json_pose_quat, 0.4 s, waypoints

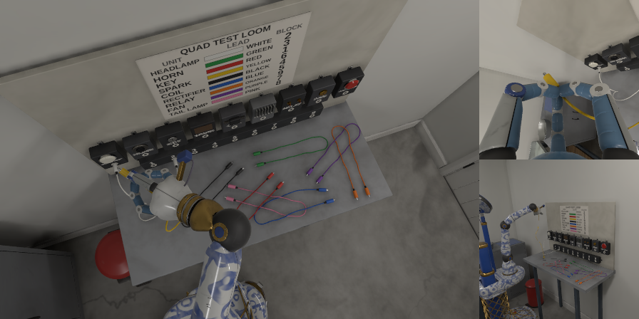R 502 -16 558, 69 63 -35, -26 -24 -94, 0, tips 0 -8 131, 7 3 133, -9 2 133. Base. Camera 261 -171 1225, 30 -10 -95, -32 -95 0
{"arm": {"position": [0.502, -0.016, 0.558], "rotation": [0.523, -0.752, 0.331, -0.230], "gripper": 0.000, "thumb": [0.000, -0.008, 0.131], "index": [0.007, 0.003, 0.133], "middle": [-0.009, 0.002, 0.133]}, "base": [0.000, 0.000, 0.000]}

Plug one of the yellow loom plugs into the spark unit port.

{"arm": {"position": [0.507, -0.024, 0.622], "rotation": [0.530, -0.706, 0.377, -0.282], "gripper": 0.014, "thumb": [0.000, 0.006, 0.119], "index": [-0.017, -0.010, 0.109], "middle": [0.015, -0.009, 0.109]}}
